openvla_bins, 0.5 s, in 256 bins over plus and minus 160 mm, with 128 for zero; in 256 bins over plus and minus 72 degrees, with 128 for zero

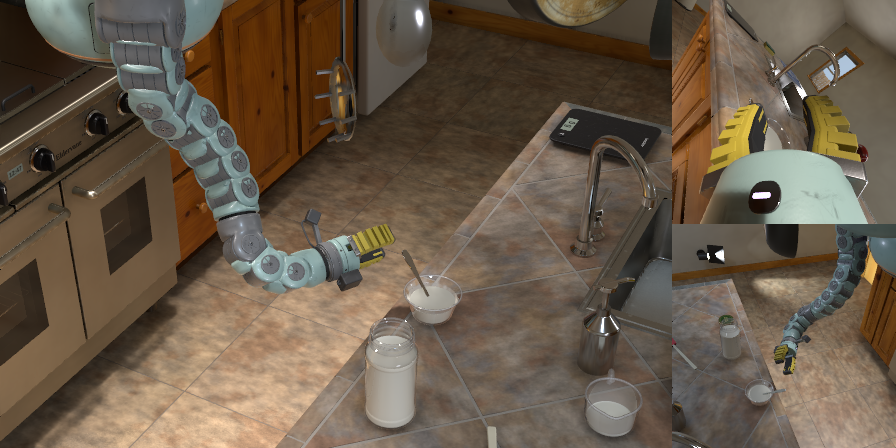R 80 35 1995, 86 -28 42, 26 -46 -85, 41. Camera 1290, -1 -83 -56

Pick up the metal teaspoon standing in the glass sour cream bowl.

128 160 150 128 128 128 116
